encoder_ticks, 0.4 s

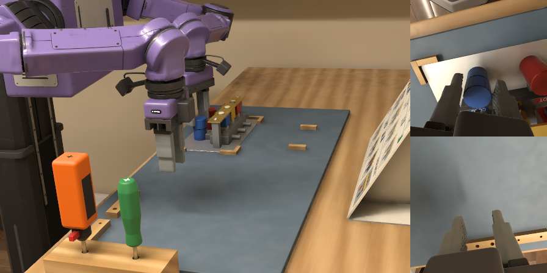R joints 128 83 50 115 -54 -104 66, 430 -391 127, 0 0 -100, -6 -100 0, 35. L joints 68 29 98 121 -67 -120 -76, 350 27 67, 1 0 -100, 45 89 0, 40. Torso joints 742. Base. Camera 807 -1419 558, -27 90 -34, 96 27 -7
3506,2997,2614,3353,1429,862,2798,35,2825,2374,3162,3427,1286,678,1187,40,742,0,0,2048

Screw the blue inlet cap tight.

3506,2997,2614,3353,1429,863,2797,35,2921,2359,3081,3410,1286,785,1894,40,742,0,0,2048
